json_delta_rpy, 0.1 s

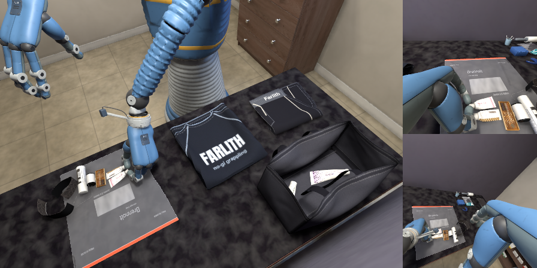R 788 -125 405, 0 0 -100, 100 0 0, 154, tips 26 -17 196, 37 167 199, 7 168 200, -22 168 194. L 907 42 14, 28 -46 -84, -61 -77 21, 0, tips 30 -58 176, 33 -91 178, 11 -69 113, -19 -65 100. Camera 1179 502 854, -52 -22 -83, -31 95 -6

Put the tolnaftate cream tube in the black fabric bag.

{"left": {"position": {"x": 0.8, "y": -0.1, "z": 12.1}, "thumb": {"thumb_x": -0.8, "thumb_y": -1.6, "thumb_z": -0.3}, "index": {"index_x": -0.4, "index_y": 1.5, "index_z": -1.0}, "middle": {"middle_x": 0.0, "middle_y": 0.4, "middle_z": -1.9}, "ring": {"ring_x": 0.0, "ring_y": -0.3, "ring_z": -1.3}}}
